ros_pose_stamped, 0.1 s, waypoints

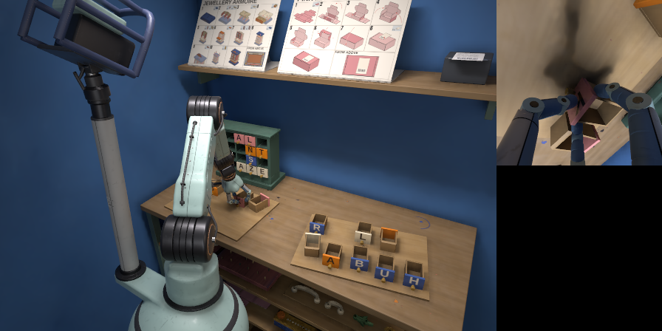R 511 247 45, 31 -1 -95, 95 -4 31, 37, tips 0 -11 143, 31 13 146, -32 14 146. Base. Camera -458 -532 871, 71 52 -47, 56 -82 -6
pose: {position: {x: 0.5114, y: 0.2465, z: 0.0450}, orientation: {x: 0.713, y: 0.683, z: 0.108, w: 0.112}}
gripper: {position: 0.0375}
thumb: {thumb_x: 0.0000, thumb_y: -0.0115, thumb_z: 0.1427}
index: {index_x: 0.0311, index_y: 0.0135, index_z: 0.1459}
middle: {middle_x: -0.0317, middle_y: 0.0144, middle_z: 0.1460}
base: {forward: 0.0000, left: 0.0000, turn_left: 0.000}

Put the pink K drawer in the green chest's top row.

pose: {position: {x: 0.5113, y: 0.2465, z: 0.0455}, orientation: {x: 0.715, y: 0.680, z: 0.112, w: 0.112}}
gripper: {position: 0.0198}
thumb: {thumb_x: 0.0000, thumb_y: -0.0052, thumb_z: 0.1391}
index: {index_x: 0.0105, index_y: 0.0058, index_z: 0.1387}
middle: {middle_x: -0.0109, middle_y: 0.0064, middle_z: 0.1388}
base: {forward: 0.0000, left: 0.0006, turn_left: 0.000}
